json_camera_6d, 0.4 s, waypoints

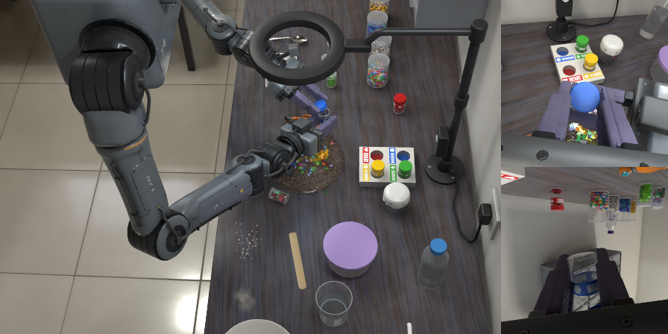R 187 -116 1760, 67 -49 56, -74 -38 56, 28. L 161 -151 1721, 78 61 14, -49 73 -47, 31. Base. Camera 1498, -8 -58 -81
{"right": {"position": [0.187, -0.116, 1.760], "rotation": [0.056, 0.786, 0.616, -0.738, -0.383, 0.556], "gripper": 0.028}, "left": {"position": [0.161, -0.151, 1.721], "rotation": [0.393, -0.295, -0.871, -0.494, 0.732, -0.470], "gripper": 0.031}, "base": [0.000, 0.000, 0.000]}

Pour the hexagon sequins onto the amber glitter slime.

{"right": {"position": [0.187, -0.116, 1.760], "rotation": [0.056, 0.786, 0.616, -0.738, -0.383, 0.556], "gripper": 0.000}, "left": {"position": [0.161, -0.150, 1.721], "rotation": [0.393, -0.295, -0.871, -0.494, 0.732, -0.470], "gripper": 0.000}, "base": [0.000, 0.000, 0.000]}
